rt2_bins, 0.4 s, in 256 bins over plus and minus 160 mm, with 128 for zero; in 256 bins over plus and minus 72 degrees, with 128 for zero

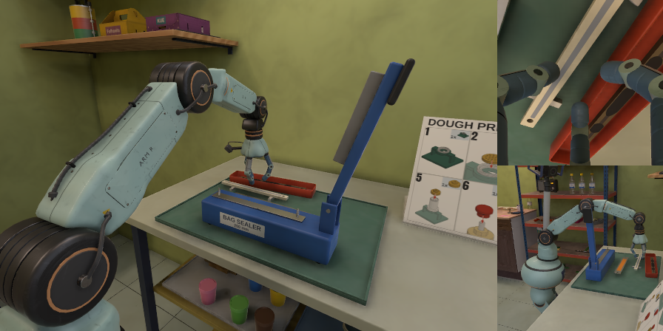R 618 -180 69, 7 -5 -100, 95 -31 8, 42, tips 0 -29 147, 25 14 146, -25 14 146. Base. Camera -266 -315 423, 93 17 -33, 18 -98 1

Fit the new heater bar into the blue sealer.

0 125 130 117 132 133 126 179 128 128 128 128 128 128 128 128 128 128 128 128
